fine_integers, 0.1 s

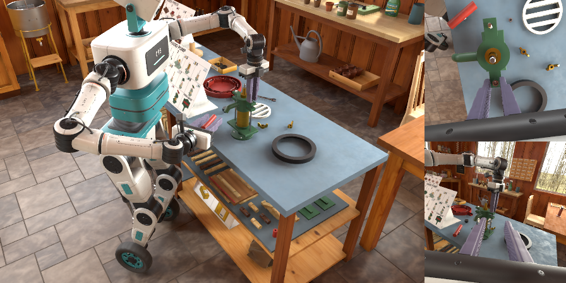R 443 -219 337, 16 98 -14, 99 -16 0, 40. L 499 162 225, -1 -1 -100, 58 81 -1, 20. Base. Camera 785 -1251 1037, -26 77 -59, 95 31 -1
44339,-21904,33743,-14391,-12263,-12529,3990,49927,16199,22462,-9570,-29828,146,2008,0,0,0

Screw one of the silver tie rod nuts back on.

44336,-21903,33748,-14410,-12253,-12548,3990,49960,16210,22502,-9562,-29831,148,2008,-2,1,1
